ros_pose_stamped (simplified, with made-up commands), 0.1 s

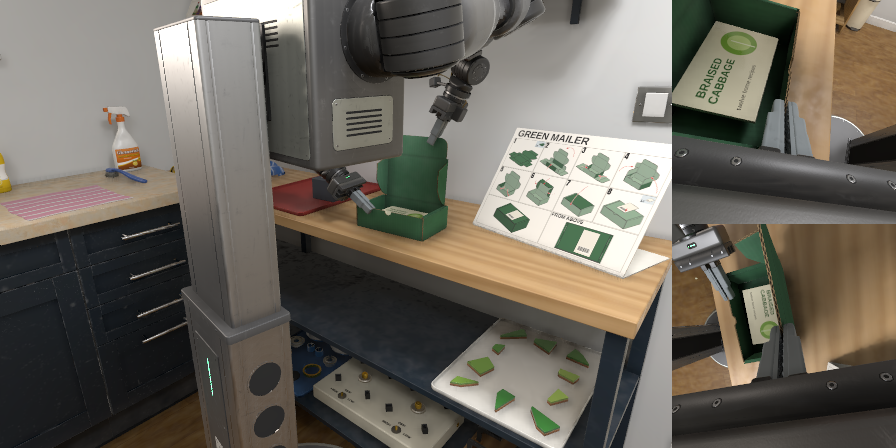R 568 134 244, -16 39 -91, 97 21 -8, 2. L 400 212 62, 18 -80 -57, -98 -21 -1, 3. Base. Camera -388 -677 429, 57 75 -33, 79 -61 -3
right_pose: {position: {x: 0.5683, y: 0.1344, z: 0.2436}, orientation: {x: -0.620, y: -0.754, z: -0.105, w: 0.191}}
right_gripper: {position: 0.0020}
left_pose: {position: {x: 0.3995, y: 0.2118, z: 0.0621}, orientation: {x: 0.690, y: -0.557, z: 0.362, w: 0.287}}
left_gripper: {position: 0.0027}
base: {forward: 0.0000, left: 0.0000, turn_left: 0.000}

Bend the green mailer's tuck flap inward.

right_pose: {position: {x: 0.5664, y: 0.1341, z: 0.2428}, orientation: {x: -0.616, y: -0.758, z: -0.128, w: 0.172}}
right_gripper: {position: 0.0000}
left_pose: {position: {x: 0.3985, y: 0.2119, z: 0.0608}, orientation: {x: 0.691, y: -0.557, z: 0.359, w: 0.288}}
left_gripper: {position: 0.0000}
